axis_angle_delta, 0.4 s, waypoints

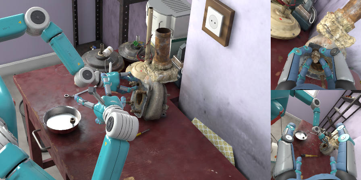R 372 -269 377, 16 94 -29, 96 -23 -19, 126, tips 0 -73 123, 72 0 123, 0 72 123, -72 0 123. L 677 53 122, 93 -23 -29, 29 -6 96, 30, tips 0 21 124, 22 0 123, 0 -22 123, -22 0 123. Camera -99 -1242 1227, 41 68 -60, 87 -49 5

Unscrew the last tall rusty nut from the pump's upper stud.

right position: 0.0 0.0 0.0
left position: 0.0 0.0 0.0; rotation: 0.93 -0.24 -0.28 15.7; gripper: 1.4; thumb: 0.0 -0.9 0.0; index: -0.8 0.0 0.0; middle: 0.0 0.8 0.0; ring: 0.8 0.0 0.0
